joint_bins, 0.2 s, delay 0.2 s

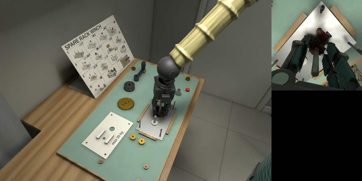R joints 143 14 33 122 -49 -40 107, 599 -49 61, 2 2 -100, -72 -70 -3, 39. Torso joints 522. Camera 308 439 701, 49 -54 -69, -73 -69 2

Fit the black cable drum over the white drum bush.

135 132 133 120 139 110 123 100 127
